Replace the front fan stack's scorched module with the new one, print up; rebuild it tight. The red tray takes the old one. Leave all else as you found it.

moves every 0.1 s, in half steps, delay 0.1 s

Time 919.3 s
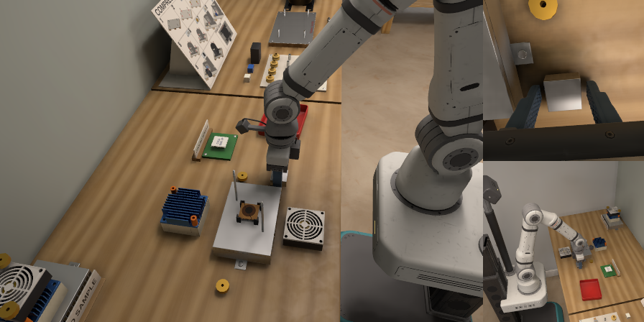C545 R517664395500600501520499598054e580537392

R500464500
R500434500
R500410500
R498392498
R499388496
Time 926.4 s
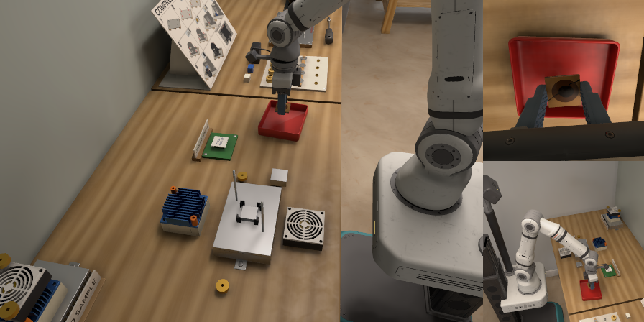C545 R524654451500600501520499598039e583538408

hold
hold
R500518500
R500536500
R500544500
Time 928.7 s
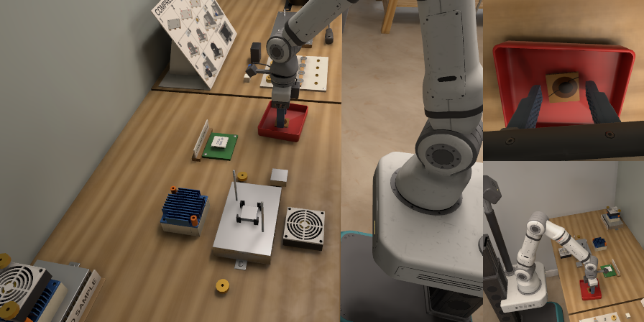C545 R523658450500600501520499598052e581539410

R441434469
R419456458
R402478451
R397492448
R395498445
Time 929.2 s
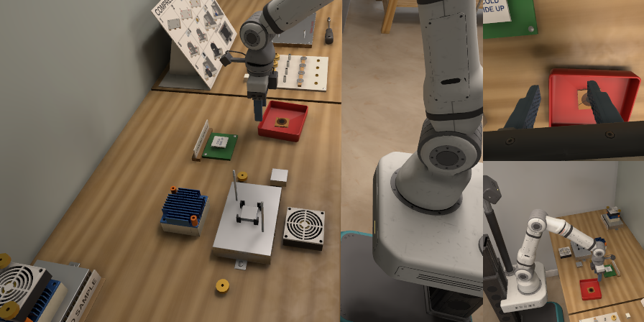C545 R502648440500600501519499598056e574540406

R395500445
R402506449500502502500
R419518457
R443530470
R467542483
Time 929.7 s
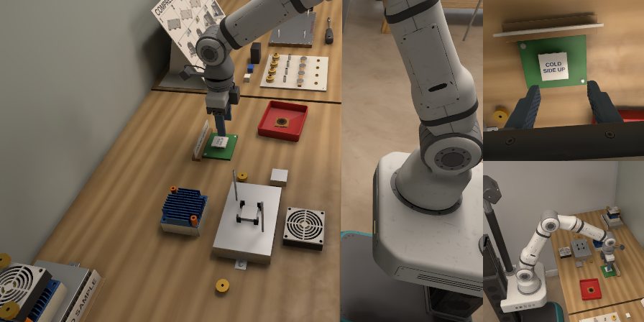C545 R481651429500600501520499598056e559547405

R487536493
R496520499
hold
hold
hold
R502514500
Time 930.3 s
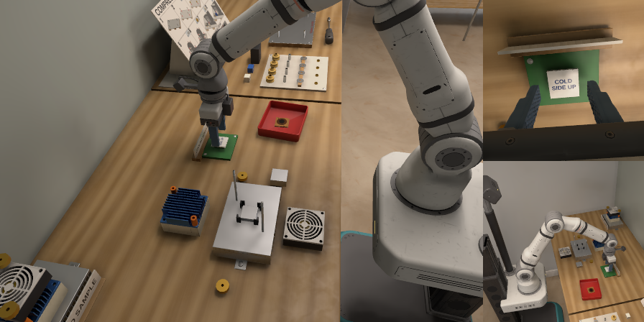C545 R479656428500600501520499598056e556549405

R500526502
R500530502
R500520500
R502510500
hold
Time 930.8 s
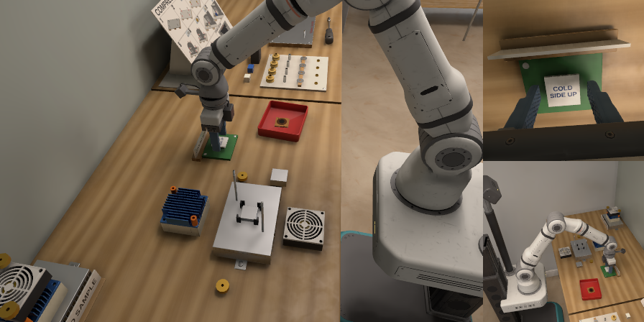C545 R479661428500600501520499598056e553551406

R500500500
R500500498500500500476
hold
hold
hold
R500498500
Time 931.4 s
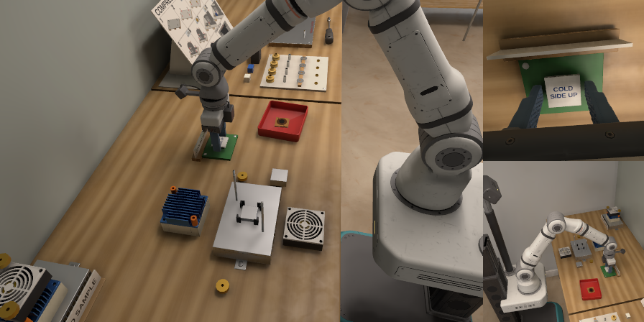C545 R479662428500600501520499598041e553551406

hold
hold
R500500500500500500492
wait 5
R500476500
R500448500
R500414500
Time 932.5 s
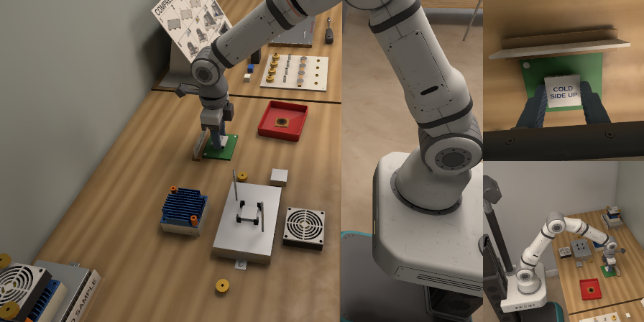C545 R479657428500600501520499598039e555549405

R502398500
R503388495
R508390483
R513404458
R520422435
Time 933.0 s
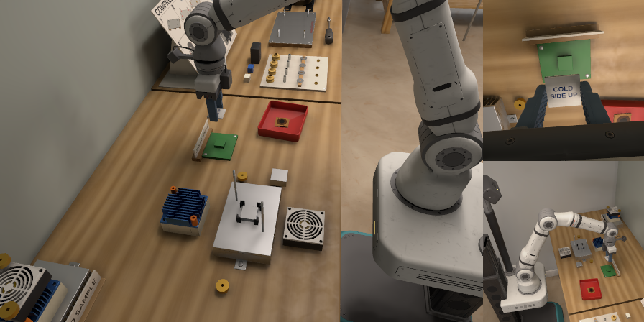C545 R480631425500600501520499598039e566543401

R526450414
R531474400
R533492392
R534496389
R534498389
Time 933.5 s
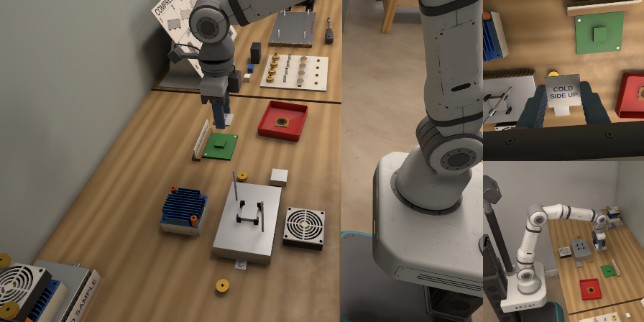C545 R487624400500600501520499598039e576538393

R534500389
R533500390
R533500392
R532500396
R528504406
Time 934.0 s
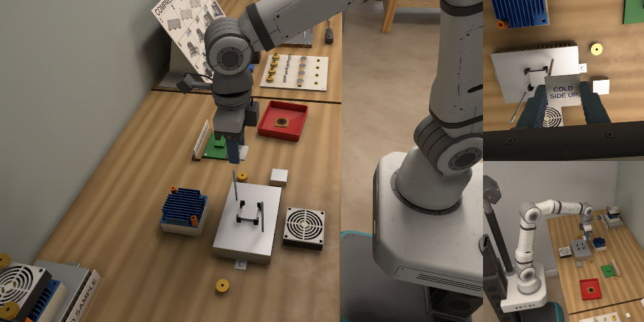C545 R495624373500600502520499598039e583536386

R520520433501500496500
R514542460502500492500
R508572483505500487500
R505592497509500486500
R504592503509500486500
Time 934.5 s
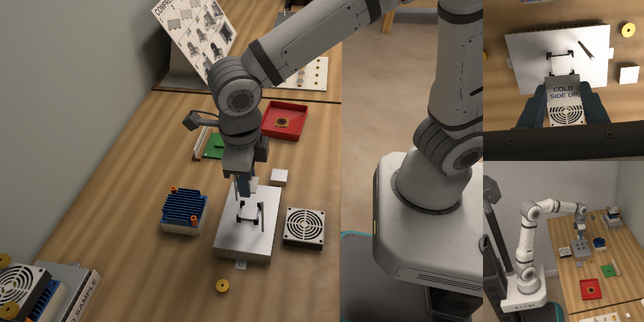C545 R499637363507600505520493598039e576539382

R504578503506500489500
R502552500503500495500
R500534500
R500516500
hold
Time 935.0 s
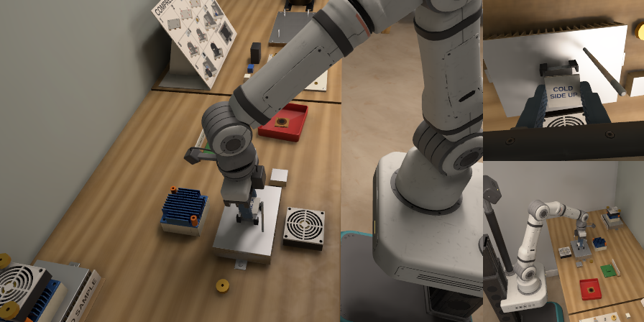C545 R499650363512599508520489597039e568542379

hold
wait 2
R500504500
R500506500502498500500
R500508500
R500506500
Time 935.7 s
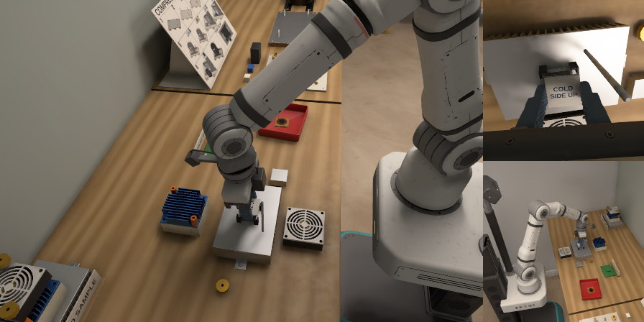C545 R499651363512599509519489598039e567542379

R500506498
R496502497
R495500497
R495500497
R498502498497500505500
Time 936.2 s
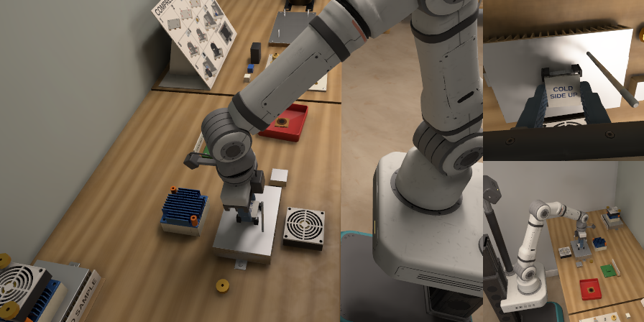C545 R498652363512599509519489598039e566543378

R500502500492500511500
R500504500489500514500
R500504500491500514500
R500506500494500511500
R502508500494500507500
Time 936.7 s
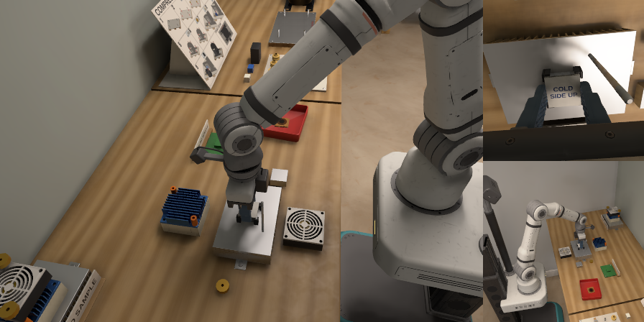C545 R498652363502600503520497598039e570541380

R502512500
R502514500
R502514500
R502514500
hold
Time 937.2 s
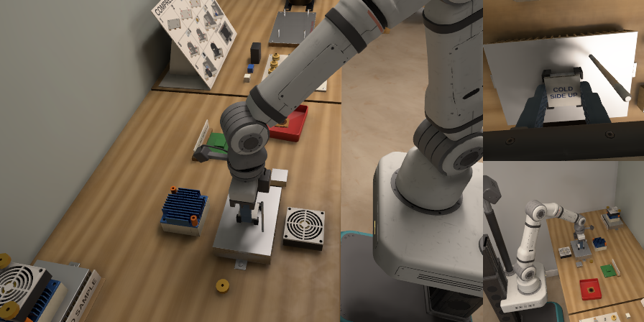C545 R498653363499600502520499598039e572540381

hold
hold
R502504500
R502498500
R504492501502500492500
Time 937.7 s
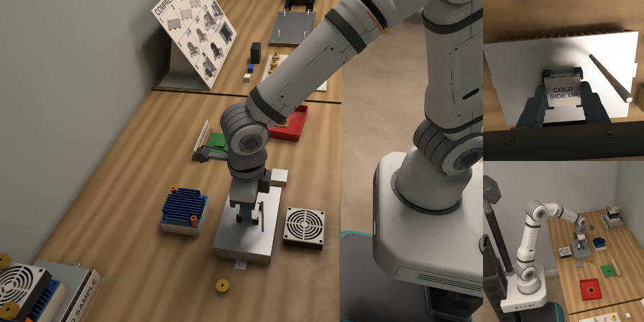C545 R498653363500600501520499598039e572540381

R504486503507500487500
R504486503512500482500
R504486503514500482500
R502490500
R502496500503500495500
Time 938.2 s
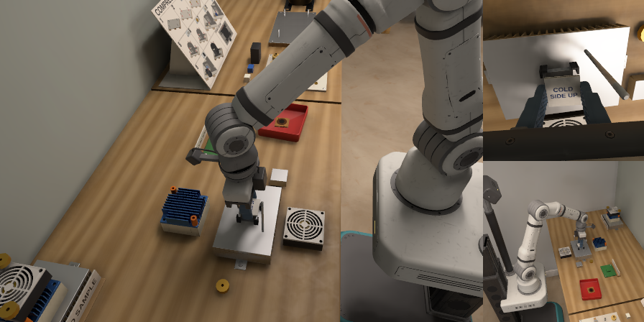C545 R499650363512599509519489598039e569542379

hold
hold
hold
R500502500498502491500
R500502500493504482500
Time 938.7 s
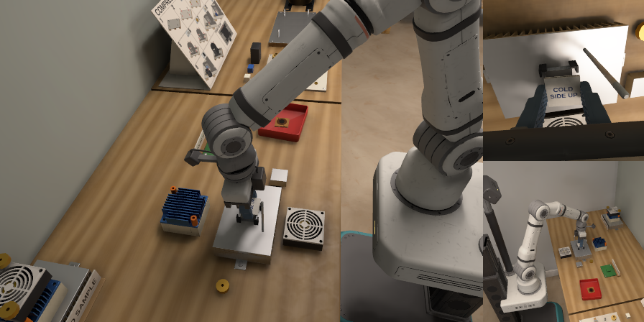C545 R499650363514599508519489598039e567542379

R498502500
hold
R502498498500500500500
R500500500
hold
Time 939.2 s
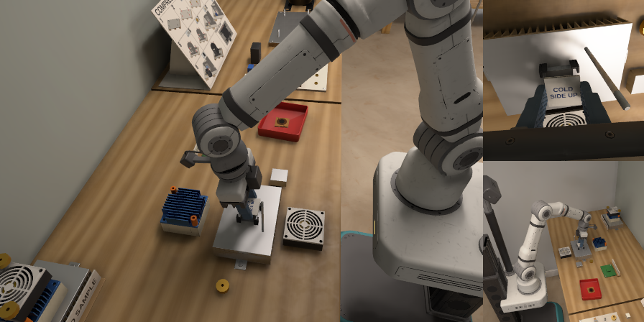C545 R499650363521598506520490598039e564544379

hold
R500504500
R500508500
R500510500
R500508500
hold
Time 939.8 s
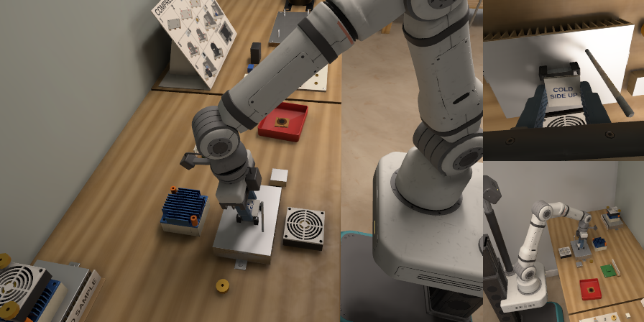C545 R499652363521598506520490598039e563544379

R496502497
R495500497
R495500497
R498500500497500505500
R498502500494500511500
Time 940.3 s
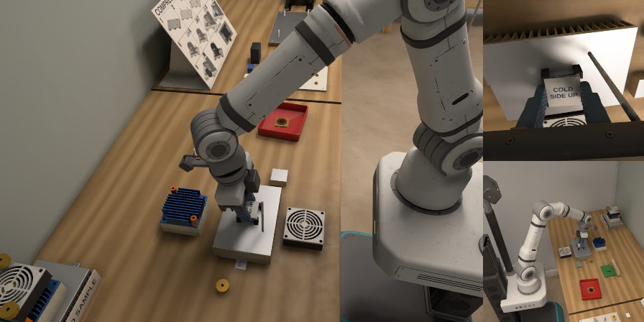C545 R498652363521598506520490598039e563545378

R498504500491500514500
R498506500488502516500
R500508500489502514500
R500510500490502510500
R502512500
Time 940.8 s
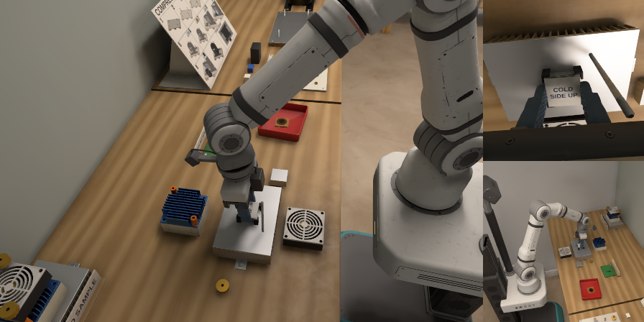C545 R498653363510599500520498598039e567542380

R502514500
R502516500
R502516500
hold
hold
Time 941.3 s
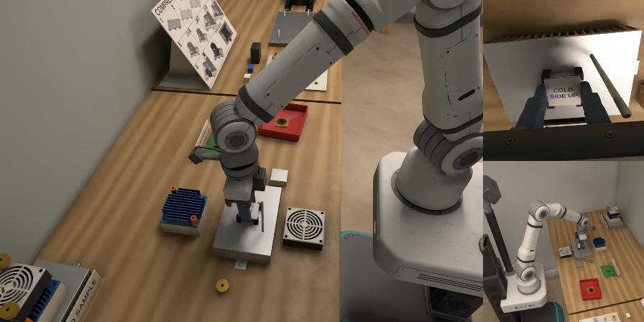C545 R498653363508600498520500598039e568542381

hold
hold
R500498502
R500492502502500498500
R502486500505500495500
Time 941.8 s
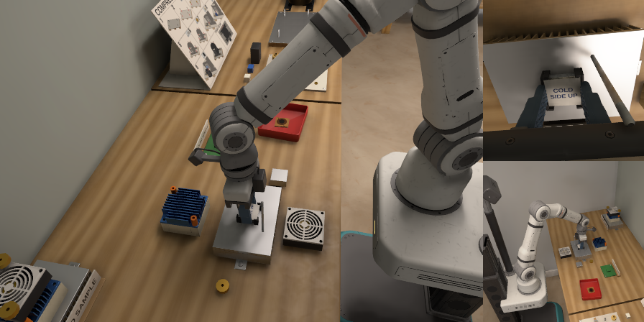C545 R498654363509600498521501598039e568542381

R504484501509500488500
R504484503512500484500
R504486503512500482500
R502490500509500488500
hold
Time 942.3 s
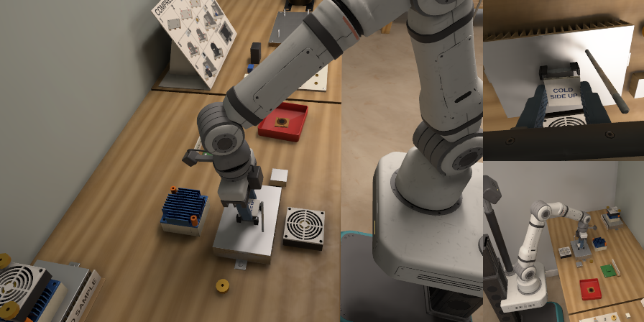C545 R499650363520598505520490598039e564544379

R500500500
hold
hold
R500500500496502491500
R502500500491502484500
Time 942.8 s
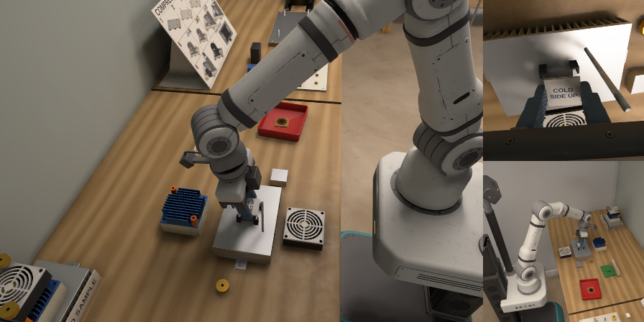C545 R499650363522597506520489597039e563544379

R500502500493502486500
hold
hold
hold
hold
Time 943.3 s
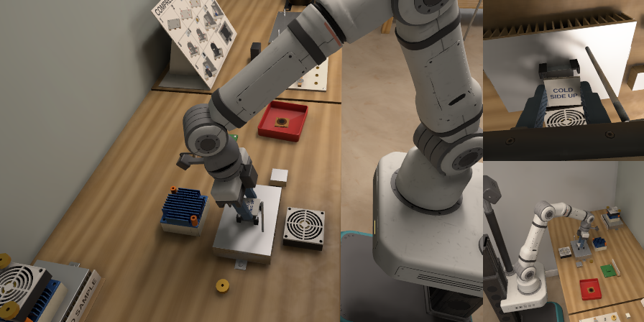C545 R499651363529596502521492598039e560546379

R500504502500500498500
R500508502
R500510502
R500506500
R500504498
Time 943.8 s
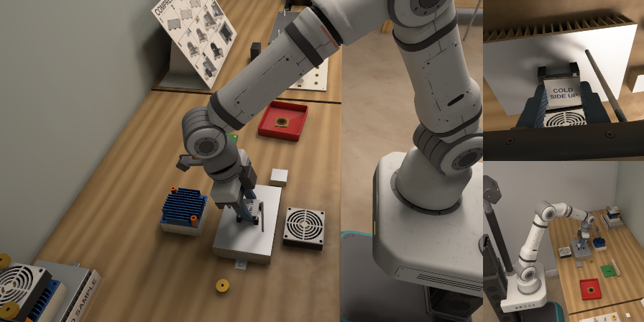C545 R499652363530596503520491598039e559547379

R499506496
R497504495
R495506495498500500500
R497506495495500505500
R496508497492500511500
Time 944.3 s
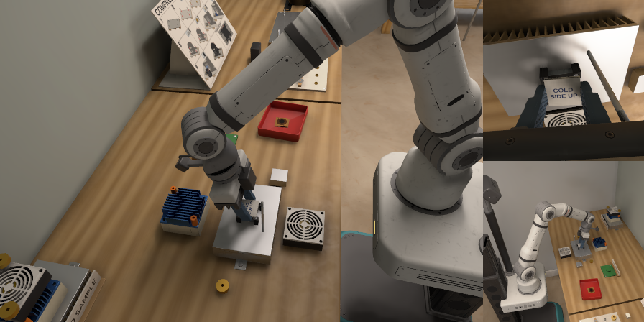C545 R499652363529596502520492598039e559547379

R498510498489502514500
R498512500488504516500
R500514500488506518500
R508516502490504510500
R510520502491504506500
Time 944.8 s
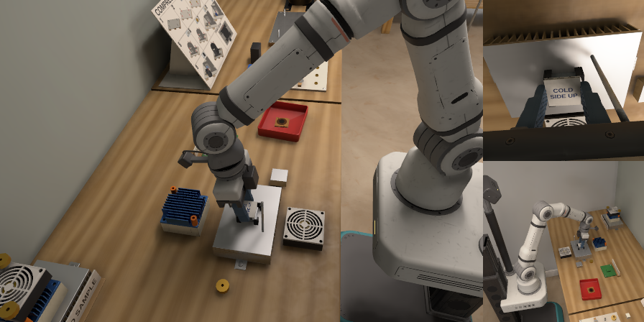C545 R497652363518598498519498598039e563544380

R508522502
R508524502
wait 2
R510520502
R510512502492504500500
R510508502495504495500
R512502502501504488500
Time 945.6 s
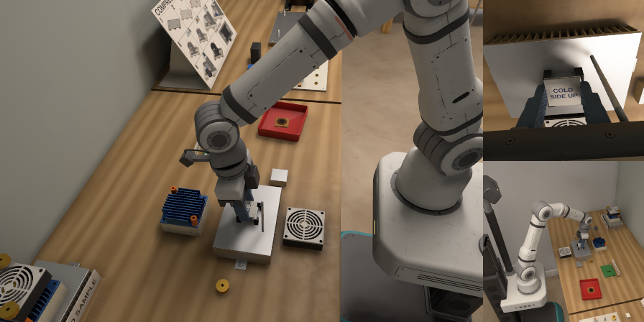C545 R498652363518598498519498598039e564544380

R509496504506504483500
R505494503508504481500
R504494503507502487500
hold
hold
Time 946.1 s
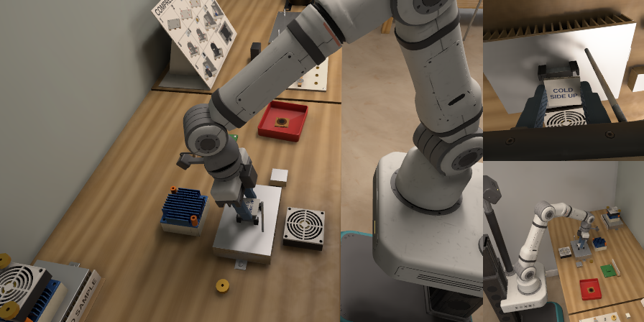C545 R499651363529596502521491597039e560546379

hold
hold
R498500498498500510500
R496502497496500520500
R496502497494498527500
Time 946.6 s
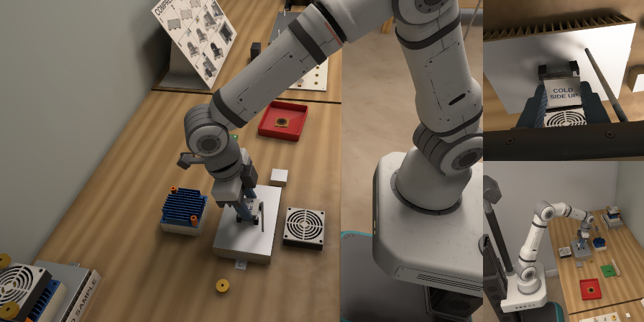C545 R499651363524597501521494598039e562545380

R496502499494498529500
R496502499494498527500
R498500500495500523500
R498500498497500514500
hold
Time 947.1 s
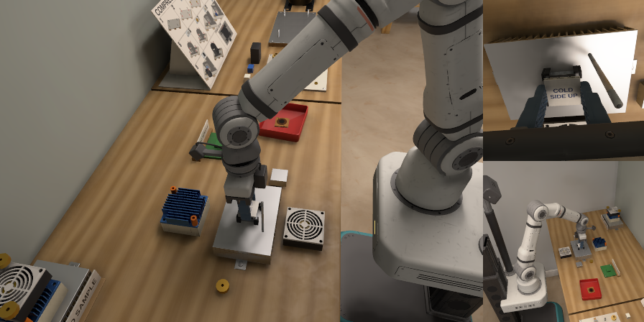C545 R498651363504600497521502598039e570541381

hold
hold
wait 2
R500502502
R500504502
R500506502
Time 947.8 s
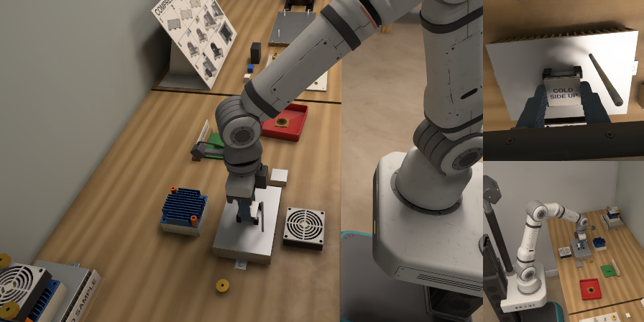C545 R498652363503600497521502598039e571540382

R502506500
hold
R502504498
R502506498
R502508500
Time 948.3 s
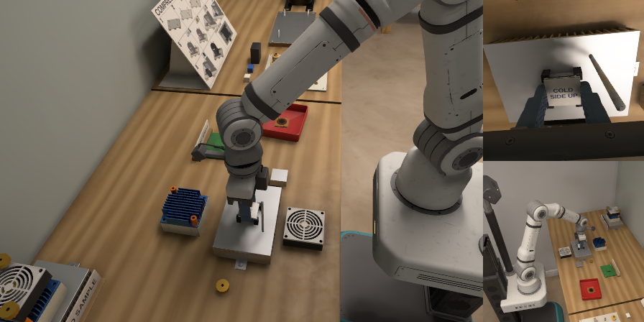C545 R498653363503600497521502598039e571541381

R502506500
R500506500
R500506500
hold
R500500500
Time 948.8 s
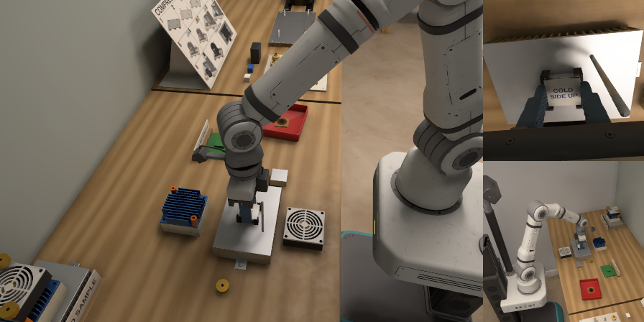C545 R499654363503600497521503598039e570541381

hold
hold
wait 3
R500500500500500500509
hold
hold
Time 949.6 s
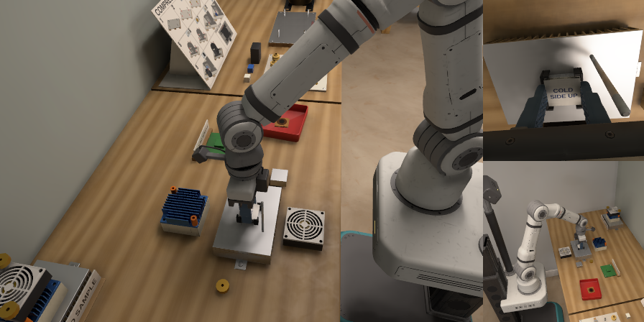C545 R499654363503600497521502598039e570541381

R500502500
R500504500
R500506500
R500508500
hold
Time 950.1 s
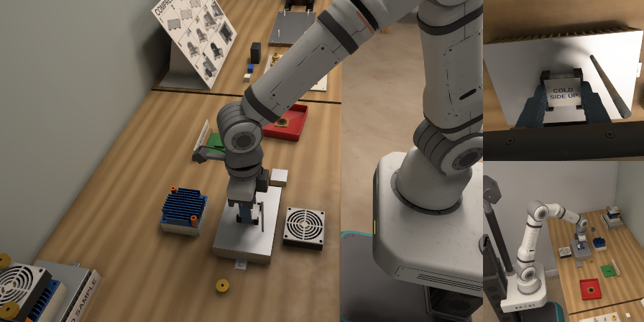C545 R498655363503600497521502598040e570541381

R500506500
hold
hold
hold
R500504500500500500516
